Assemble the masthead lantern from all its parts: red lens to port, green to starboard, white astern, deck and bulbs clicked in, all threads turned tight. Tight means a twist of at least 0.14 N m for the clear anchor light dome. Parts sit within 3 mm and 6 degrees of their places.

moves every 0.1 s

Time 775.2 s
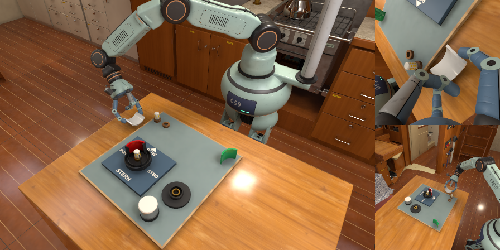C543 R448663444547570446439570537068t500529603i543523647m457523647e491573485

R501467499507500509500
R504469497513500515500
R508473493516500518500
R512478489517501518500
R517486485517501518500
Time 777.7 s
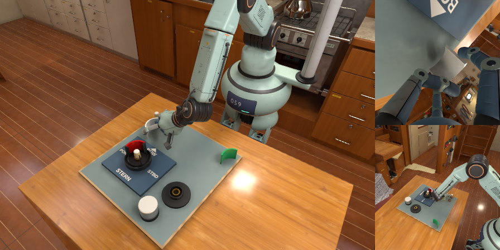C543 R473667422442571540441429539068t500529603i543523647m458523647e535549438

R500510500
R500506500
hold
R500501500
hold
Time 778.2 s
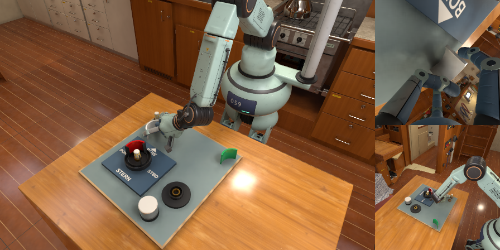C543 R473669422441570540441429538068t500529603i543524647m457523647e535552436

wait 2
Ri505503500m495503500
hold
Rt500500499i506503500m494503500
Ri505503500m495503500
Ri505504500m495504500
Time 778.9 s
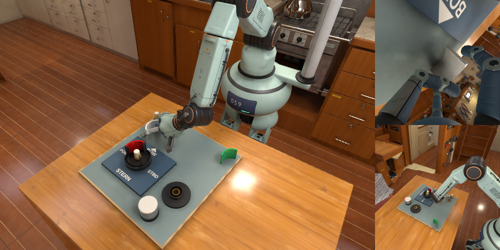C543 R473669422441570540441429538077t500529602i549527647m452526647e535552436

Rt500500501i505504500m495504500
hold
hold
hold
Rt500499499m499501499
hold
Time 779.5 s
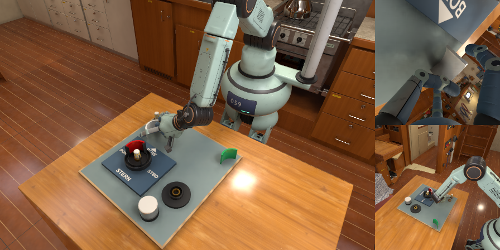C543 R473669422441570540441429538085t500529603i553531647m447530647e535552436

Rt500499500
R501499500t500499501
R502494499t500498501
R504488498
R506481496
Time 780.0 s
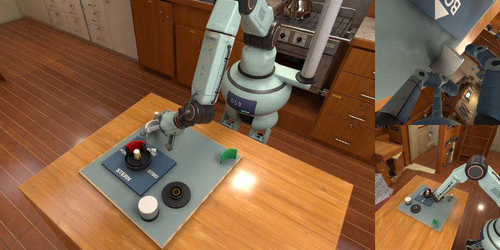C543 R474666422441570540441429538084t500526603i553531647m446531646e536550436

R507477495t500500498
R508475494
R508476495t500501498
R504485497t500501498
R501495499t500501498
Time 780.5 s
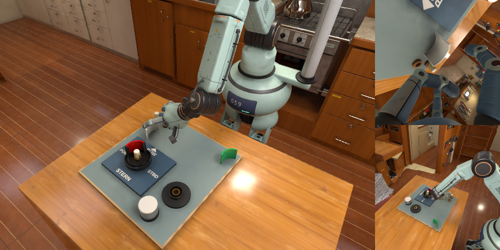C543 R477655419441570540441429538084t500527600i553531647m446531646e541542440

hold
hold
R492499503498498490500t500490518i496498499m506497500
R485498507495496480500t500454545i491495499m511494500
R481497509493495475500t500449544i491495500m511494501
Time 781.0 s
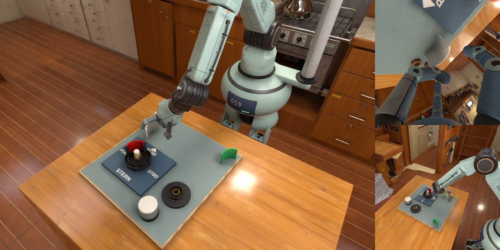C543 R475655421451579536431439539070t500516620i550529647m451528646e538540445

R481498508492494473500i489494500m511494500
R481497506490492472500t500466509i489494500m511494500
R481497507489492472500t500455502i490494500m510494500
R481498508489492475500t500464499i490494500m510494500
R483499506490493478500t500490497i490494500m510494500
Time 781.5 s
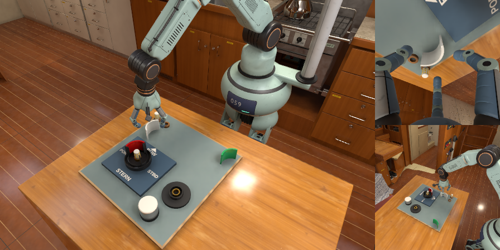C543 R465654424492598516407487534075t500443648i535520647m466519647e525540456

R490500503494495487500t500510498i489494500m511494500
R497500501498498495500t500514499i490494500m509495500
Rt500512500i495497500m505497500
Rt500512500i496498500m503498500
Rt500512500
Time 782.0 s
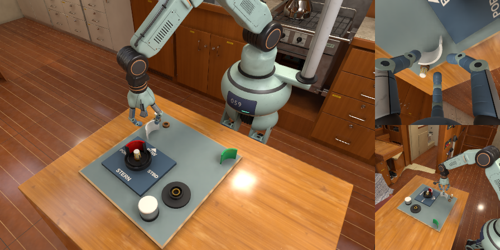C543 R463654425504599510405500531047t500459647i524513647m477513647e521543458

Rt500512500i498499500
Rt500512500
R500500500t500505499i491495497m508495497
Rt500503500i499500500m501500500
R499504500t500505500i496498500m504498500
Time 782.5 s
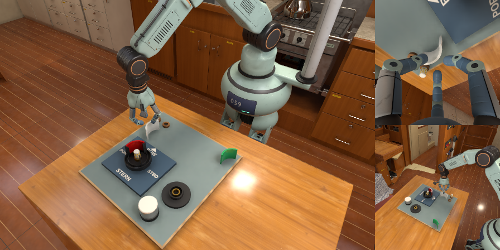C543 R463654425503599510405500531030t500472646i518510645m482510645e521543458

R499511500t500504500i498499501m502499501
R498518501500501500500t500505500
R499520501t500504500i496498500m504498500
R500516500t500504500i496497500m504498500
R500508500t500504500i496497500m504498500
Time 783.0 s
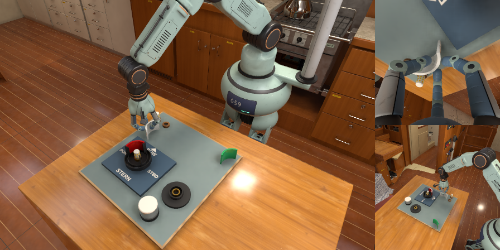C543 R463663425504599510405500532019t500480646i514508647m486508647e518547457

Rt500504500i496497500m504498500
R500500500t500504500i496498500m504497500
Rt500504500i496498500m504497500
Rt500504500i495498500m504497500
Rt500504500i495497500m505497500
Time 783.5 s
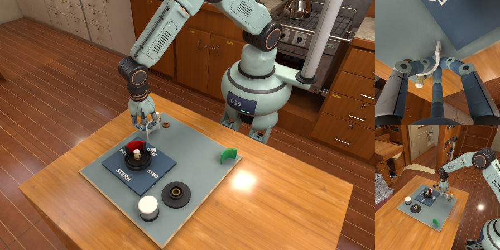C543 R463663425504599510405500531007t500486646i508505647m491505647e518547456

Rt500504500i495497500m505498500
Rt500501500i496498499m504498499
Rt500506497i491495494m509495494
Rt500508495i488493491m511493491
Ri489493492m511494492
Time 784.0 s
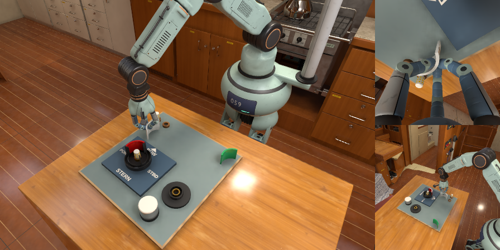C543 R463663425504599510405500531001t500488646i506503646m494503646e518547456

Rt500509496i489493493m511494493
hold
hold
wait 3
R500486499500499500500
R499470496499495500500
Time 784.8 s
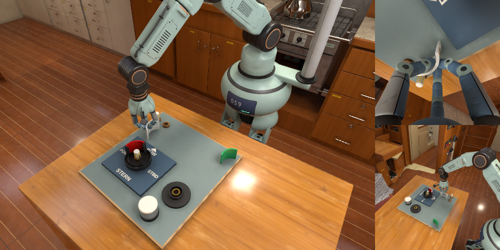C543 R463662425504599510405500531001t500488646i506503646m494503646e518546457

R498460487499484500500
R496457478500472499500
R495460468500465498500
R494468461500463498500
R492480455500462498500
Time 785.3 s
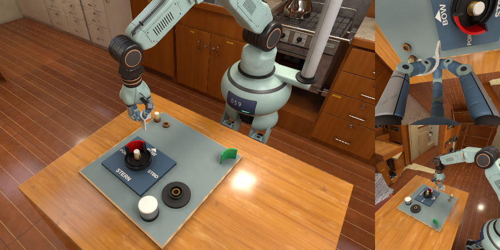C543 R460640412500599510402502481001t500488646i506504646m494503646e523543455

R491491450500461499500
R491499448500462499500
R491501448501463499500
R491504451501464499500
R492506454501466499500
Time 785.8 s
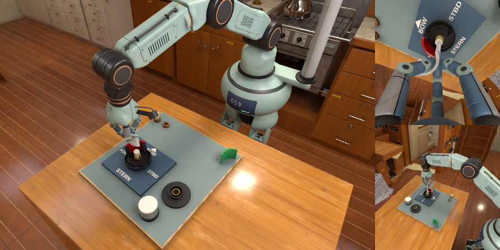C543 R456638387496599510433505426001t500488646i506504646m494504646e519564440

R495517467500475499500
R497531483500486500500
R498532494
R499525499
R500513500499500500500
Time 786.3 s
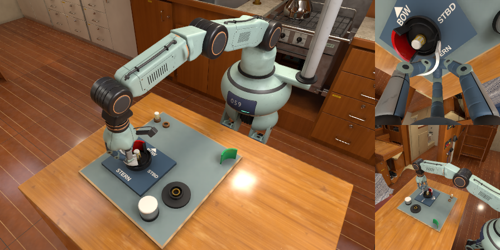C543 R454651376494599510459507409001t500488646i506504646m494504646e516581433

R500505500
hold
hold
R502500503500500501500
R504501505
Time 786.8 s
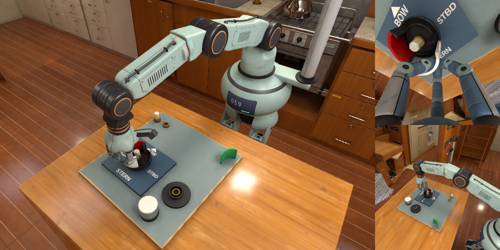C543 R454652376494599509459506409001t500488646i506504646m494504646e517579434

R504501505499499501500
R503502504
R502503502500500500500
R501505501
R500508500
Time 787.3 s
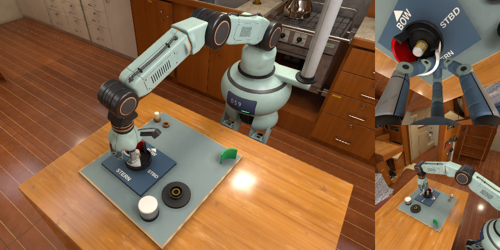C543 R456654378493599509460505409001t500488646i506504646m494504646e518574435

R500507500t500508497i488493493
R500505500
hold
Rt500508496i492493494m508493495
hold
Rt500506497i494494496m505495497
R500500500t500502499i498498499m502498499
Rt500499500i501501500m499501500
R500500500t500497500i503502500m497502500
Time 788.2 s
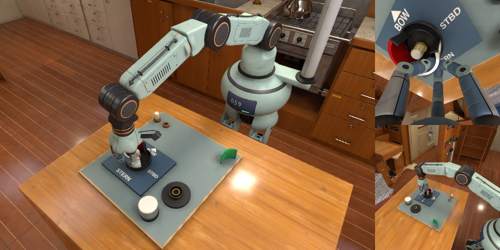C543 R456656378493599509460505409000t500487647i504504646m496504646e518575435

R500497500t500495500i505502500m495502500
R502484500t500484500i517508500m485508500
R507473501500503500500t500489500i515507500
R522477505499513501500t500494500m488506501
R537487508497525501500
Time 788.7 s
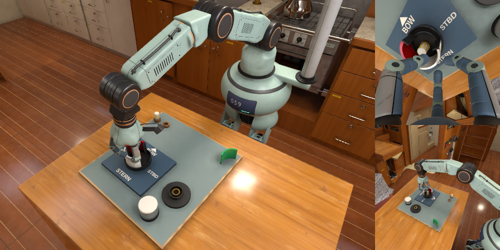C543 R460648379493599509452504412031t500474647i519512646m481512646e521566436

R543494509496533501500
R543498509497536501500
R541501509497537501500
R541502508497538501500
R541504509497538501500
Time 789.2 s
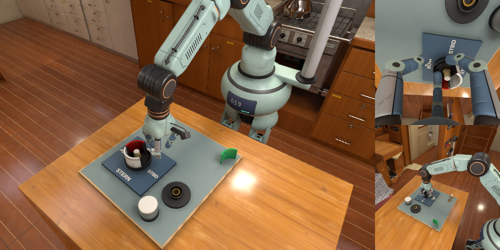C543 R483647383495600506408498460034t500475647i521513646m479513646e533546442

R540505509497538500500
R540506509497538500500
R540506508498538500500
R541506508498538500500
R540506509498537500500
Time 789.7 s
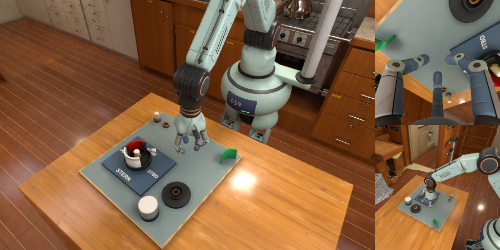C543 R505650388497600503405496530034t500475647i521513646m479513646e543537445

R540506509497538499500
R540506508498538499500
R540506508498538499500
R540506509498536499500
R539506509499528499500
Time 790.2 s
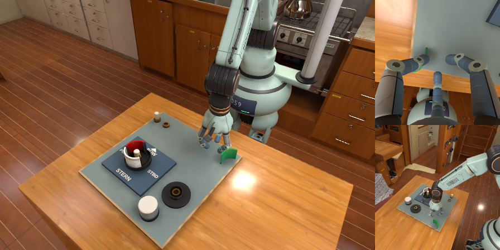C543 R527653392499600500446499584034t500475647i521513646m479513646e552530449

R535505508500518499500
R522503504500509499500
hold
hold
hold
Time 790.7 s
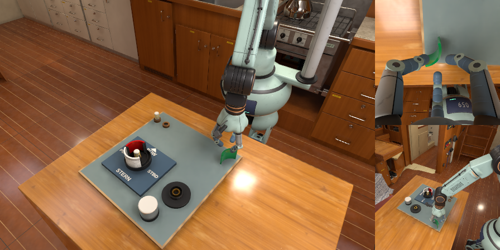C543 R537655394500600500461500592034t500475647i521513646m479513646e556528450

R499509501t500505500i496497500m504497500
R499517502
R499519501t500505500
R499517500t500505500i496498500m504497500
R500510500t500505500i496498500m504498500
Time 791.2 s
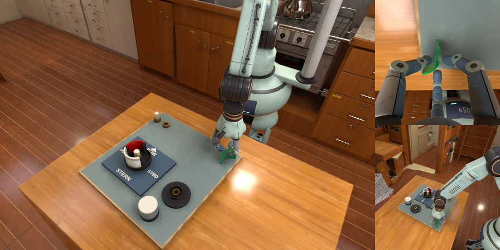C543 R536662395500600500461500592023t500481647i517510646m483510647e554532446

R500503500t500505500i496498500m504498500
Rt500505500i496498500m505498500
Rt500505500i496498500m504498500
Rt500505500i496498500m504497500
Rt500505500i496497500m504497500
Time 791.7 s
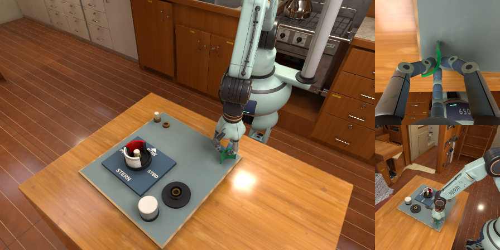C543 R536663395500600500461500592010t500488647i512507647m489507647e554532445

Rt500506500i496497500m505497500
Rt500502499i498498499m503498499
Rt500505497i494496496m506496496
Rt500508494i490494493m510493493
R499498500500499500500t500510494i490493493
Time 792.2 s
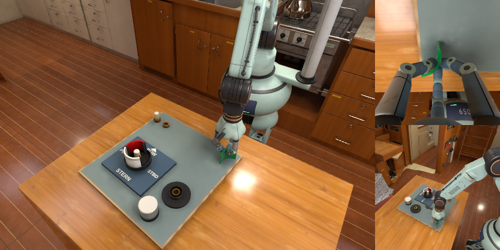C543 R536663395500600500461500592004t500490647i508506646m492506646e554532445

R497486500500496500500i493494495
R493475499500492500500
R487476498500480501500t500509496i495494497m507493495
R481483497500468501500
R479489497500463500500
